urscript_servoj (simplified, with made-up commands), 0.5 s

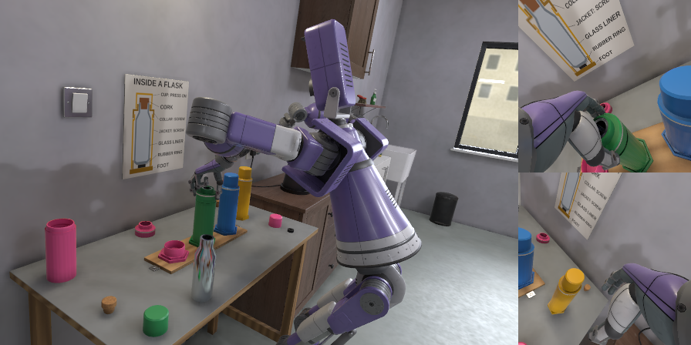R joints 149 77 -110 129 -99 65 -142, 447 -240 296, 0 1 -100, 96 29 0, 70, tips 15 4 124, 23 89 126, 6 89 126, -10 40 66. L joints 140 56 -124 138 51 -74 102, 435 181 195, -1 -2 -100, -98 -21 1, 65, tips 15 -8 124, 23 -88 125, 6 -88 125, -10 -43 56. Torso joints 433. Base. Camera -246 1052 571, 47 -85 -24, -85 -51 13
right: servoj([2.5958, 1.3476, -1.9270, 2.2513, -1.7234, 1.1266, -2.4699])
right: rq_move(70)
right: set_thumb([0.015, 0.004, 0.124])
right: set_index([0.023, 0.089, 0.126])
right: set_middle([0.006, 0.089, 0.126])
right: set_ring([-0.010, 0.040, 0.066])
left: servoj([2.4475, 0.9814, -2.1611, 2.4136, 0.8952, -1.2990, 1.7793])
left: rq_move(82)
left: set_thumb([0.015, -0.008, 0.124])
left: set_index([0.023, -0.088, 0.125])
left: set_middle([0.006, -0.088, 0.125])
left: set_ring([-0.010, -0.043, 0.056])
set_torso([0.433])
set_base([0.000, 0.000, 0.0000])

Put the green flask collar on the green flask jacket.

right: servoj([2.5967, 1.3457, -1.9263, 2.2506, -1.7231, 1.1284, -2.4692])
right: rq_move(71)
right: set_thumb([0.015, 0.005, 0.124])
left: servoj([2.5521, 1.1926, -2.2939, 2.2556, 1.2989, -0.6916, 0.5034])
left: rq_move(121)
left: set_thumb([0.016, -0.035, 0.120])
left: set_index([0.022, -0.074, 0.125])
left: set_middle([0.006, -0.074, 0.123])
